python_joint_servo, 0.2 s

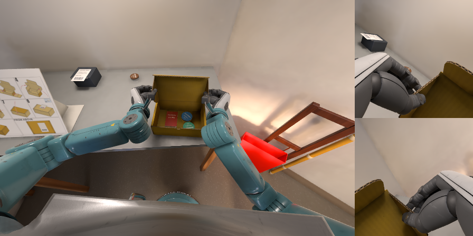R joints 18 9 -40 123 -41 -75 123, 530 -93 190, 81 45 -37, 49 -87 1, 1, tips 17 39 123, 20 55 125, 4 54 124. L joints 45 36 -68 126 -24 -91 153, 533 133 189, 81 -45 -37, -49 -87 -1, 0, tips 17 -39 123, 21 -55 125, 4 -54 124. Torso joints 288. Base. Head 4 55. Camera 147 5 552, 57 4 -82, 7 -100 0
right.servo_j([0.322, 0.163, -0.696, 2.146, -0.709, -1.309, 2.148])
right.gripper.move(0.001)
right.move_thumb(0.017, 0.039, 0.123)
right.move_index(0.020, 0.055, 0.125)
right.move_middle(0.004, 0.054, 0.124)
left.servo_j([0.788, 0.630, -1.182, 2.204, -0.417, -1.581, 2.672])
left.gripper.move(0.000)
left.move_thumb(0.017, -0.039, 0.123)
left.move_index(0.021, -0.055, 0.125)
left.move_middle(0.004, -0.054, 0.124)
torso.move(0.288)
base.move(0.000, 0.000, 0.000)
head.move(0.069, 0.961)

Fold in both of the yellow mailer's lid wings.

right.servo_j([0.283, 0.166, -0.719, 2.160, -0.732, -1.303, 2.168])
right.gripper.move(0.000)
right.move_thumb(0.017, 0.049, 0.120)
right.move_index(0.020, 0.048, 0.122)
right.move_middle(0.004, 0.048, 0.122)
left.servo_j([0.741, 0.621, -1.188, 2.220, -0.454, -1.576, 2.673])
left.move_thumb(0.016, -0.049, 0.120)
left.move_index(0.020, -0.046, 0.122)
left.move_middle(0.004, -0.050, 0.123)
